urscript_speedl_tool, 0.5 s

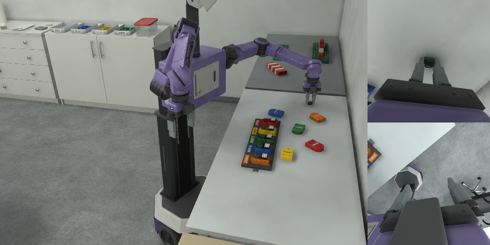R -41 709 1240, 0 100 0, -67 0 -74, 94. L 694 977 1967, 0 100 0, 99 0 -13, 25. Base. Camera 1778, -2 48 88, 100 5 0

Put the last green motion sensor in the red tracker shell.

speedl(in_tool([0.000, 0.000, 0.000, 0.00, 0.00, 0.00]), a=5) # right
rq_move(0) # right
speedl(in_tool([-0.024, -0.025, -0.093, 0.00, 0.00, 0.15]), a=5) # left
rq_move(255) # left
set_base([0.000, 0.000, 0.000])
